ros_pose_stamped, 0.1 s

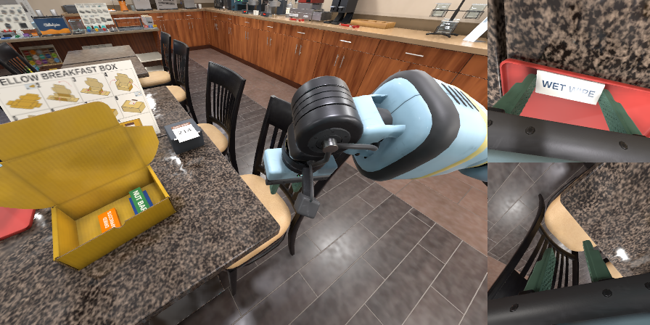R 467 -91 910, 26 2 -97, -11 99 -1, 40. L 565 676 778, -2 9 -100, -85 -53 -3, 88. Base. Head 0 44. Camera 225 0 1219, 72 0 -69, 0 -100 0
right_pose: {position: {x: 0.4667, y: -0.0907, z: 0.9102}, orientation: {x: -0.055, y: 0.990, z: 0.002, w: 0.131}}
right_gripper: {position: 0.0405}
left_pose: {position: {x: 0.5647, y: 0.6761, z: 0.7782}, orientation: {x: -0.873, y: 0.485, z: 0.033, w: 0.035}}
left_gripper: {position: 0.0883}
base: {forward: 0.0000, left: 0.0000, turn_left: 0.000}
head: {pan: 0.000, tilt: 0.767}

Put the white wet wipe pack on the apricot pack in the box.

right_pose: {position: {x: 0.4669, y: -0.0906, z: 0.9102}, orientation: {x: -0.055, y: 0.990, z: 0.002, w: 0.131}}
left_pose: {position: {x: 0.5657, y: 0.6771, z: 0.7787}, orientation: {x: -0.874, y: 0.484, z: 0.033, w: 0.036}}
left_gripper: {position: 0.0835}
base: {forward: 0.0001, left: 0.0000, turn_left: 0.000}
